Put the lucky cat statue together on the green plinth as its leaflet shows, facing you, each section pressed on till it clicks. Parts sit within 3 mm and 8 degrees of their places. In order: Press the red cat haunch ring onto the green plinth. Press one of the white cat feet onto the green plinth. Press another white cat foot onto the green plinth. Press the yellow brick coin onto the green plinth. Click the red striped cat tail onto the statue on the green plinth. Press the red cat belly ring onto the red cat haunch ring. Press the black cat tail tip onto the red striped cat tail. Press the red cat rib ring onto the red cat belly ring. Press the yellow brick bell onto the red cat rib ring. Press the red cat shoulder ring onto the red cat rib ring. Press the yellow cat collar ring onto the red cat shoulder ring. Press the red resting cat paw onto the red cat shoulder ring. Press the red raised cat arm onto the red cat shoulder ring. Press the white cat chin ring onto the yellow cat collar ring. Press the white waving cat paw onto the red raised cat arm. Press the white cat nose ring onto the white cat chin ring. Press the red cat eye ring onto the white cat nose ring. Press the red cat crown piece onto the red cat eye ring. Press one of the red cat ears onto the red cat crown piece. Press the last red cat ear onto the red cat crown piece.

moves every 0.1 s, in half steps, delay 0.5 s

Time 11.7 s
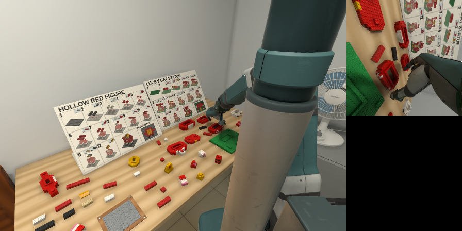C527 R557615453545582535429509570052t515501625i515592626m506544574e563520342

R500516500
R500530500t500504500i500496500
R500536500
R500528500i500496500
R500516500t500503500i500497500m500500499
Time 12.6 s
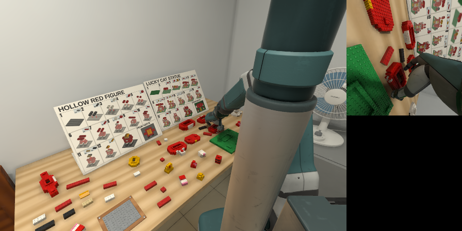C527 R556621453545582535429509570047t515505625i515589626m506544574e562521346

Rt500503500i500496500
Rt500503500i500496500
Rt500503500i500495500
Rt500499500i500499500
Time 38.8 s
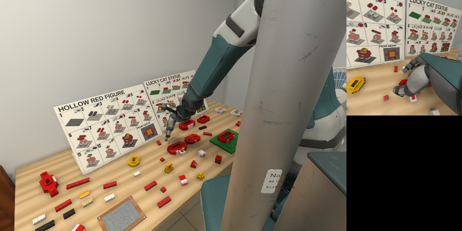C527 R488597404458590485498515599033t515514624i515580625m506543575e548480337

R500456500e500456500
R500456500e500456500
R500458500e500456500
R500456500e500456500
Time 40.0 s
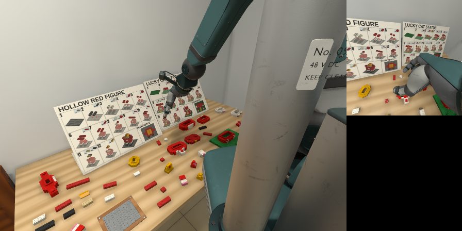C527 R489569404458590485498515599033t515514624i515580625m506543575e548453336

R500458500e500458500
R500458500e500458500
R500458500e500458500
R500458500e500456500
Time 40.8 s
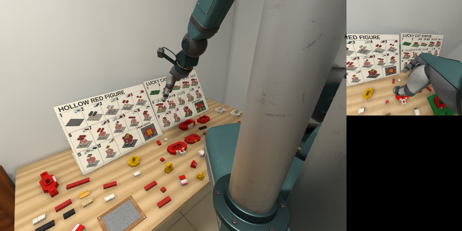C527 R489552404458590485498515599033t515514624i515580625m506543575e548435336

R501458498e500458500
R500458500e500458500
R500458500e499458502
R500458500e499456502
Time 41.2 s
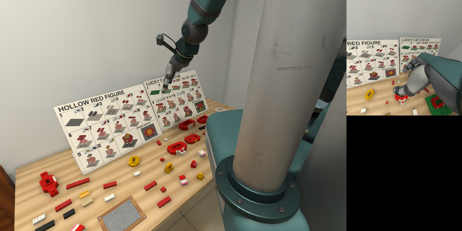C527 R488543404458590485498515599033t515514624i515580625m506543575e548426336

R500456500e500456500
R500458500e499458502
R500456500e500456500
R500456500e500456500
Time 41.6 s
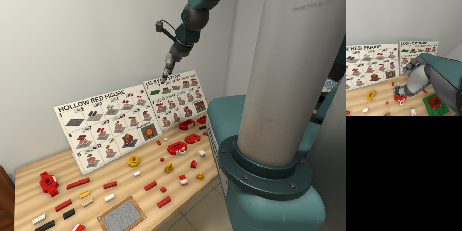C527 R489534404458590486498515599033t515514624i515580625m506543575e548418336

R500456500e500456500
R500458500e500456500
R500460500e499458502
R500466500e496460505
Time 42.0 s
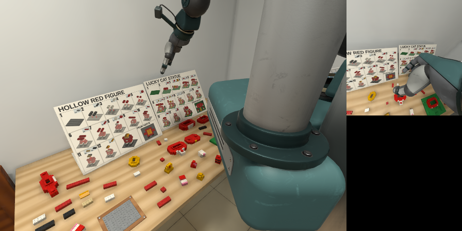C527 R489525404458590485498515599033t515514624i515580625m506543575e548409336

R500472500e495464507
R500480500e496474505
R500488500e500486500
hold
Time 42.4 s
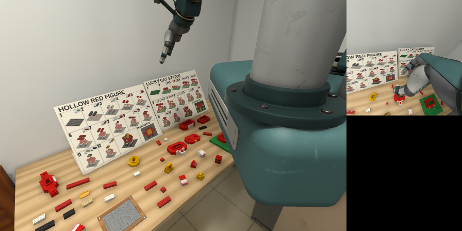C527 R488517404458590485498515599033t515514624i515580625m506543575e548400336

hold
hold
R501502498
R505524489500492494500
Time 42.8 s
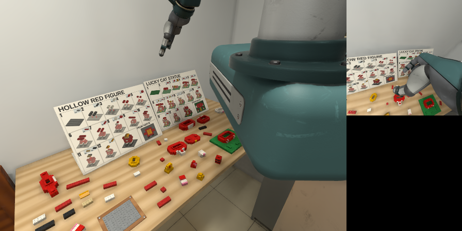C527 R488512404458590485498515599033t515514624i515580625m506543575e547395337

R508550477499482487500
R510582465501468477500
R511604455504454471500
R511618448504448469500
R514622447505450472500
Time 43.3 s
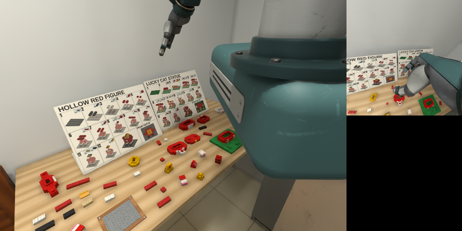C527 R489513404459590485498515599033t515514624i515580625m506543575e547395338

R516624446506460481500
R519624445507472490500
R522624444509484499500
R523626445510494507500i500499500
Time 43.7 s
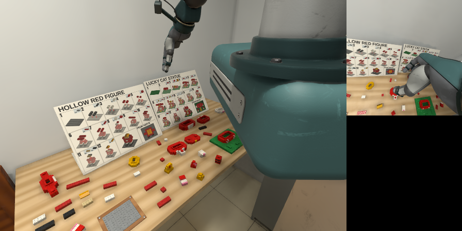C527 R492531396479596479475516596033t515514624i515580625m506543575e538402347

R525626446509504515500
R527626446509510519500
R529626447507516525500
R531626448506520526500
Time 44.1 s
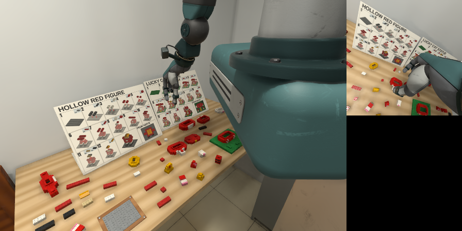C527 R496557385497598480453516587033t515514624i515580625m506543575e524417360

R530622450502520527500
R527616453501518524500
R521600461496516520500
R517576470493514512500
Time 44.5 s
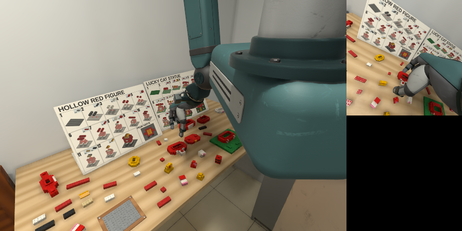C527 R501582375486598486455506589033t515514624i516579625m506543575e511448372

R511542485495508507500
R504516495
hold
hold
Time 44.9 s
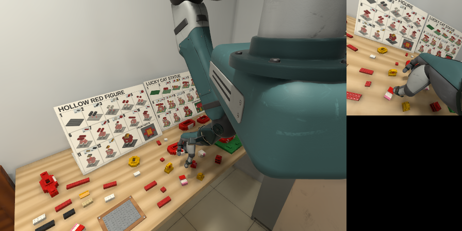C527 R506607365468594490466498594033t515514624i516579625m506543575e507484374

R493508501499496497500
R487518501500492496500
R488526502502492496500
R496528500t500504500i500497500
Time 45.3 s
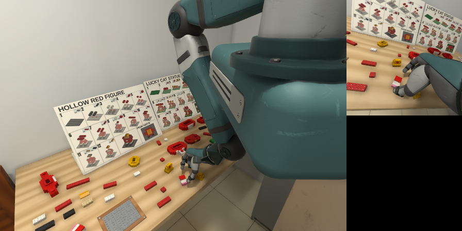C527 R507615362464592489471500596033t515514624i516579625m506543575e508491373

R499526502i500496500m500500499
R500522500i500497500
R500512500t500503500i500497500
Rt500499500i499500500
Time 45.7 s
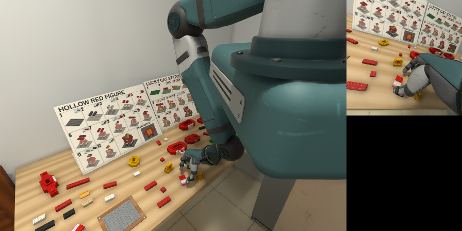C527 R505617362466593488468500595033t515514624i516579625m506543575e507492372

Rt500501500
Rt500504500i500495500m500500501
Ri500495500
Rt500505500i500495500
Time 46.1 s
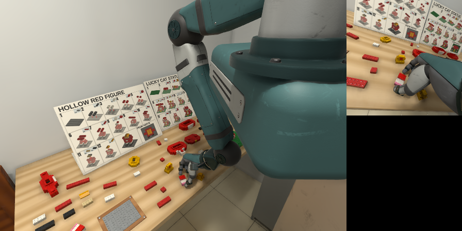C527 R505622362466593488467500594028t515517624i516576625m506544574e507496371

Rt500504500i500495500
Rt500504500i500495500
Rt500502499i501497499m500500499
Rt500503499i501496499m500500497
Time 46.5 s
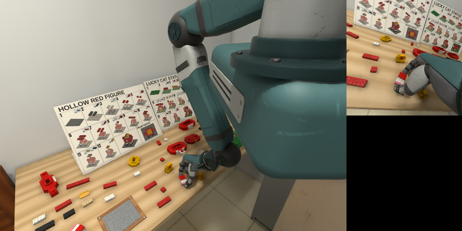C527 R505622362466593488467500594023t515520624i515572625m506543574e507496371

Rt500506499i501495499
Rm500500497
Ri500495499m500500497
hold
hold
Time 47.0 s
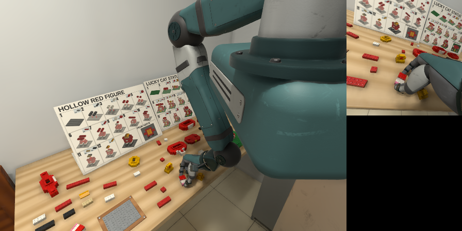C527 R505622362466593488467500594020t515522624i516569625m506543573e507496371

R497500501505484487500
R494500500511466474500
R492498499516454468500
R493498497520450467500
R493500497523446471500
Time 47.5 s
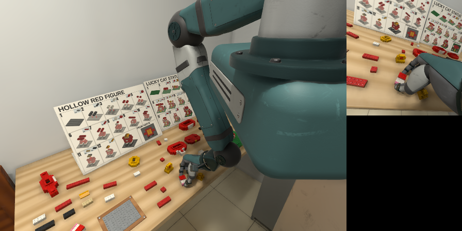C527 R505622362466593488467500594019t515523624i515569625m506543569e507496371

R493500495524446473500
R496500494526446474500
R497502492529444478500
R497504492532444481500
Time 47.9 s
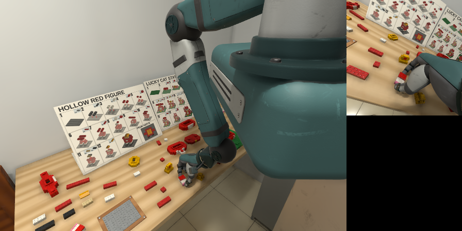C527 R505622362485598491445500584019t516523624i515569625m506543569e505490370

R499504491535446484500
R501504492538448488500
R502504490541450489500
R502506490544452493500
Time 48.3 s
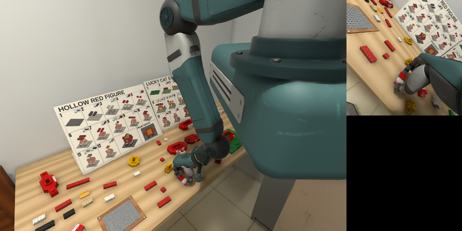C527 R505622362505600507418500557019t516523624i515569625m506543569e501488367

R504506491545456497500
R503506493539466499500
R502504496523482501500
hold
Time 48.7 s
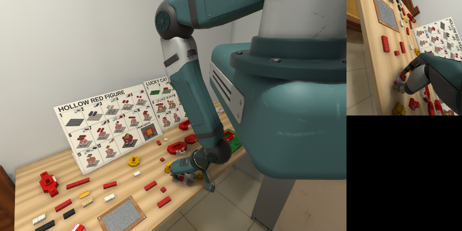C527 R505623361508593535402500522019t515523624i515569625m506543569e499493363

hold
hold
Rt501504500i500496500m500500499
Rt500501500i500499500
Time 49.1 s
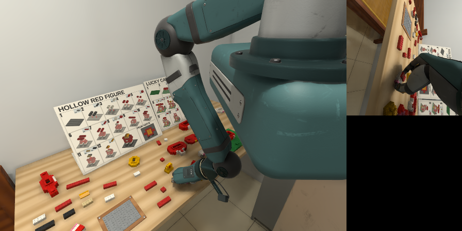C527 R505623361496579561400500494019t515523624i515570625m506543569e500502359

Rt500499500i500501500m500500501
Rt500497500i500503500m500500501
Rt500495500i500505500
Rt500495500i500506500m500500502
Rm500500503
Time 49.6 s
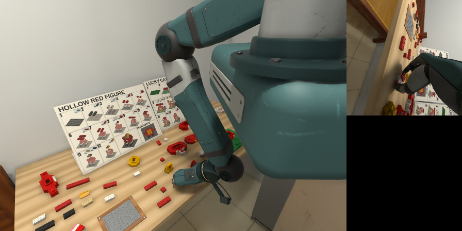C527 R505623361496579562400500493019t515522625i515570626m506543569e500502359

Rt500499500i500502500m500500504
hold
hold
hold
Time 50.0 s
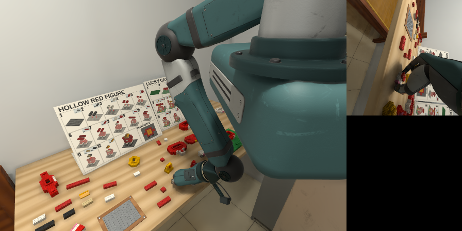C527 R504623361496579562400500493026t515518625i515575626m506543570e500502359

hold
R502484501495506502500t501504500i501497500
R502470501488512508500t501506499i501495499m500500498
R501472503480524516500t500503500i500497500m500500501
R503484503472532521500t500504499i500496499m500500499
R503490503466540523500t500501500i500499500m500500501
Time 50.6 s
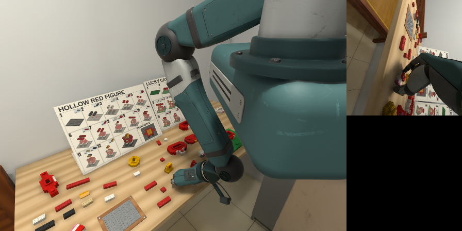C527 R504623361496579562400500493029t515517625i515577626m506543574e500502359

R505490504465544526500t500499500i500501500m500500501
R505492504464546528500
R507494503463546530500i500501500
R507494503462548529500
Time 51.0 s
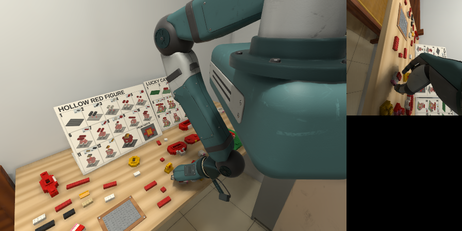C527 R505619361497584554400492506022t515521624i515573625m506543573e500498361

R507496503461550531500
R509496504459552535500
R510498502460554537500
R510498502460554537500
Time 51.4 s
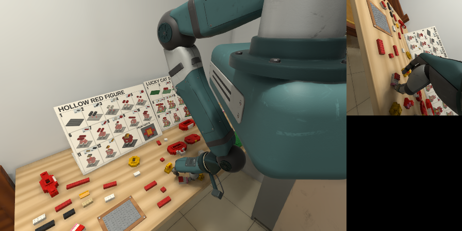C527 R505617360493594532410480539023t515521624i515573625m506543574e502496365

R510500502460554537500
R510500502464550535500
R510502502466546533500
R508508501471538527500
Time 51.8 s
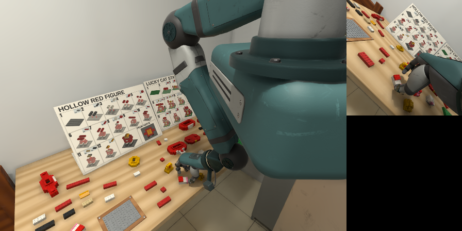C527 R506617360478597509436478574023t515521624i516573625m506543574e505497368

R508514501479528519500
R506510500489516511500
hold
R500500500
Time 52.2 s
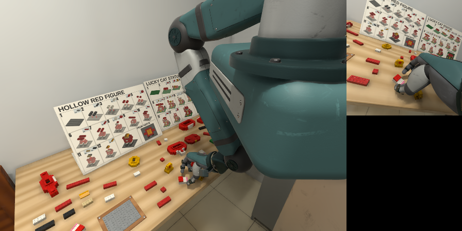C527 R507616360455589496471490595023t515521624i516573625m506543574e509500370

hold
R500500500500500500500
R493502506500502504500
R486506512500506511500
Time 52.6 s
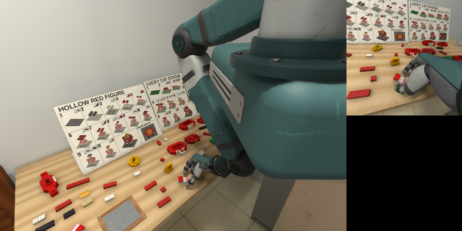C527 R508618360443582493489500599023t515521624i516573625m506543574e510503371

R485512511500506511500
R490516509499504508500t500503500i499497500
R494518504500502504500t500504500i500497500m500500499
R499516502t500503500i500497500m500501500
R500510500t500503500i500498500m500500499
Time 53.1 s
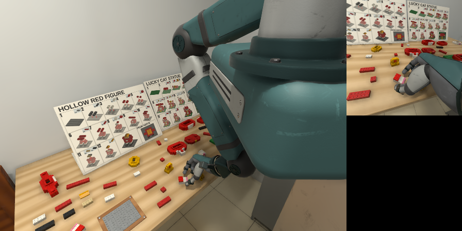C527 R507618360442581494490500600023t515521624i516573625m506543574e510504370

Rt500499500i500501500m500500501
Rt500503500i500497500m500500499
R502500501t500504500i500496500m500500501
hold
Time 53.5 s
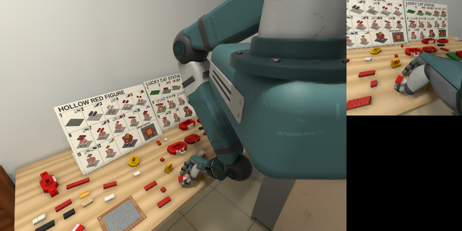C527 R505621362437578495493500600019t515523624i515571625m506543574e511507369

Rt500504500i500496500
R500500500t500504500i500496500
Rt500504500i500496500
Rt500501500i500499500m500500499
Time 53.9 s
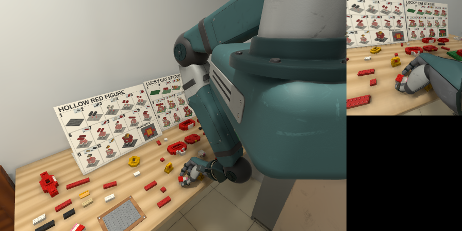C527 R505622362437578496493500600015t515526624i515568625m507543574e511507369

Rt500502499i500497499m500500497
Rt500505499i500495499
Rm500500497
Rm500500497
hold
R500500500499500497500m500500498
R497500501501492487500
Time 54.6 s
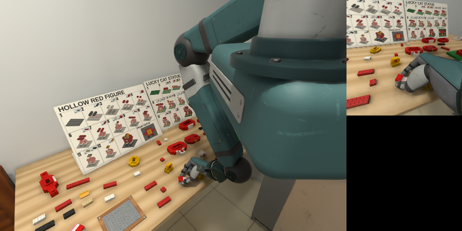C527 R505622362437578496493500600010t515529624i515565625m507543572e511507369

R495498502504482476500
R495498502504478471500
R496500500505478474500
R498500499503486484500
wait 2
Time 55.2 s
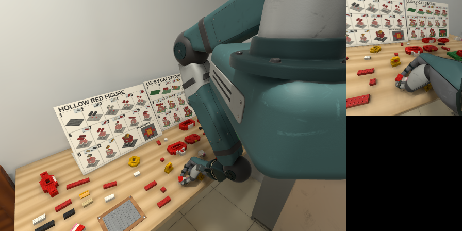C527 R505622362442581494489500599010t515530625i515565626m507544569e510504370

hold
R499484502t499508498i501492498m500500499
R503468503500502500500t500511497i502489497m500500497
R520454515499510502500t500511497
